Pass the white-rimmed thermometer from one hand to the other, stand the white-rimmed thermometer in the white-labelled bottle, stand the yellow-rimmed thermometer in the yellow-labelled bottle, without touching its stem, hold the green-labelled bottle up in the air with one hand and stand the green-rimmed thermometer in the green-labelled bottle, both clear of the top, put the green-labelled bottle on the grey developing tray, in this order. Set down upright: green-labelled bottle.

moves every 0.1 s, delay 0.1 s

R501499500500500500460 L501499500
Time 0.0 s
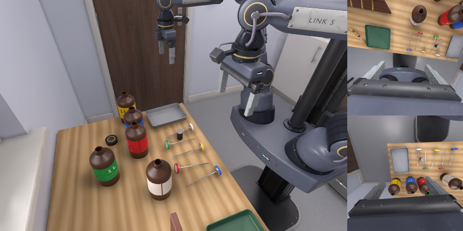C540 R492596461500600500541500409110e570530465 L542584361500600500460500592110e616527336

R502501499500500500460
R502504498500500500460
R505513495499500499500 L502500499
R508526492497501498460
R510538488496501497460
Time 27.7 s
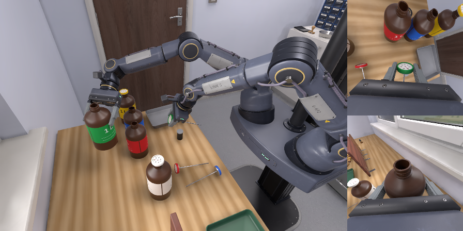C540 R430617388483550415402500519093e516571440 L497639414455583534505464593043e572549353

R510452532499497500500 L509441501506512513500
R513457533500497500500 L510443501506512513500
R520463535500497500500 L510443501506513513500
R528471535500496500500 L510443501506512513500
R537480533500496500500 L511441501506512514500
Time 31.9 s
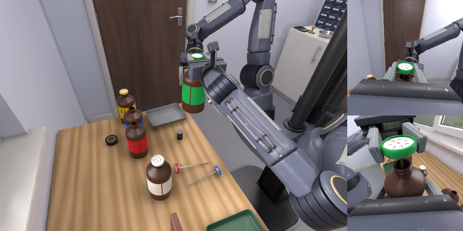C540 R520599409497550413400500504093e588530474 L519577415479502598598500521043e572596294

L501507499
hold
hold
hold
hold
hold
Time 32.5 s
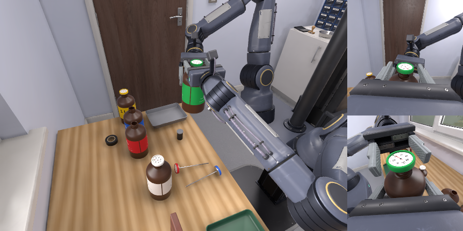C540 R520599409497550413400500504093e588530474 L519579415479502598598500521068e572598294

R501500501500501500500 L502498499
R499501503500502500500 L502496497
R495504510500506500500 L503491491
R490509517500510500500 L504486486
R485516526500512500500 L505485484
R481523532501512500500 L505486485e507501493
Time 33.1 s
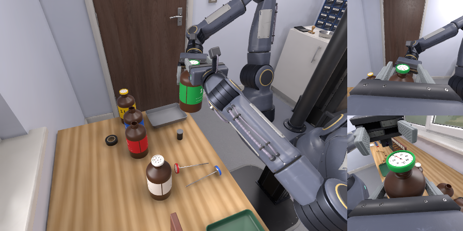C540 R514605418484550415402500519093e588530473 L521573409478502598598500522068e575596291

R478527537501511500500 L503491490e504502496
R477528537500509500500 L502496496
R478529537500507500500
R479530537501506500500
R480531536501505500500
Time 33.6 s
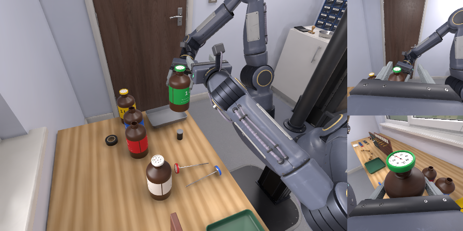C540 R503619436473550418405500531093e569531468 L521572408478502598598500522068e576596290

R480532537500504500500
R481531536500503501500
R481532536500503501500
R481532535500503500500
R482532535
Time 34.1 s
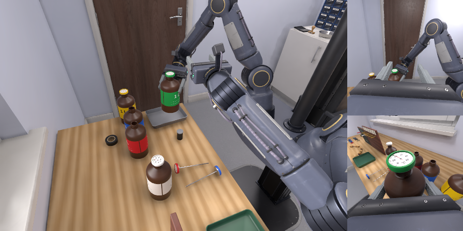C540 R491638457468550419407500537093e544544470 L521572408478502598598500522068e576596290

R484531532501502500500
R486530528
R490523519e479525507 L502499499
R495516510500501500500
R499509504
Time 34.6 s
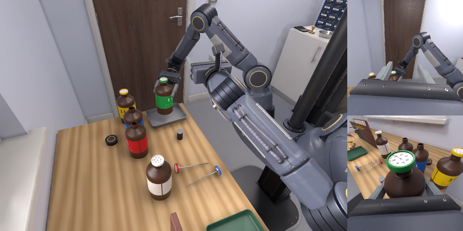C540 R485651468467550420408500539093e531558475 L521572408478502598598500522068e576596290

R501503501
hold
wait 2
R501501500
R501504500
R501511499
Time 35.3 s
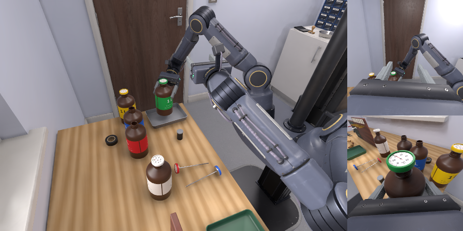C540 R485653468466550420408500539093e530560476 L521572408479502598598500521068e576596290

R501517499500501501500
R501520500
R501518500
R501513500
R501508499500500500517
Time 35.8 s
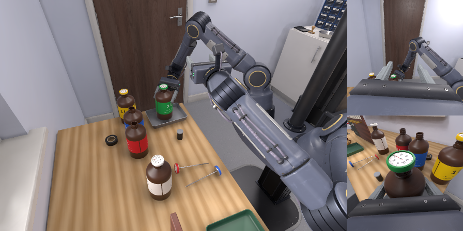C540 R485662468465550421408500540093e527567478 L521572408479502598598500521068e576596290

R502504499
R501502500
R501500500
R501499500
hold
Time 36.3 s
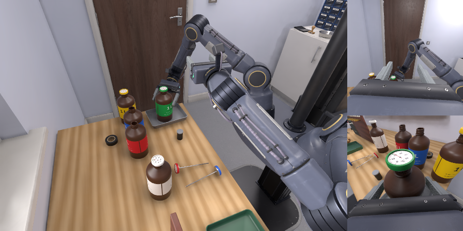C540 R485664468465550421408500540110e526568478 L521572408479502598598500521068e576596290

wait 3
R502498501
R503495505
R507490513
R511484521
R514480528
R515478532
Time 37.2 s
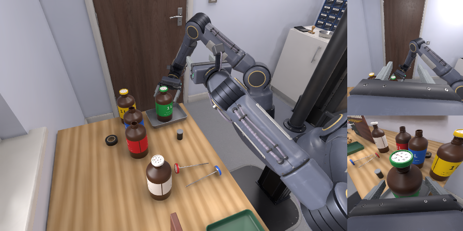C540 R488659475465550421408500540110e529565481 L521572408479502598598500521068e576596290

R515479533
R514483528
R510489519
R505494510e499503502
R503498503
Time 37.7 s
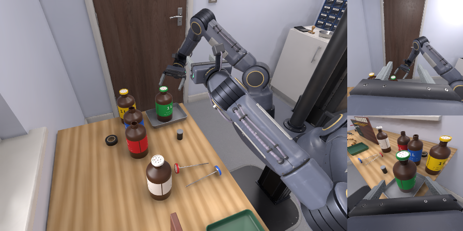C540 R494651489465550421408500540110e533564485 L521572408479502598598500521068e576596290

hold
hold
R501499500
hold
hold
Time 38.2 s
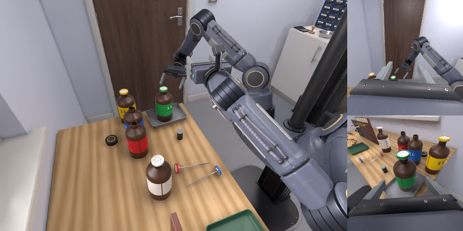C540 R494651490465550421408500540110e533565485 L521572408479502598598500521068e576596290

hold
hold
hold
hold
hold
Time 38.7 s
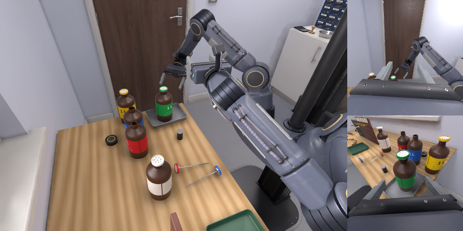C540 R494651490465550421408500540110e533565485 L521572408479502598598500521068e576596290

done
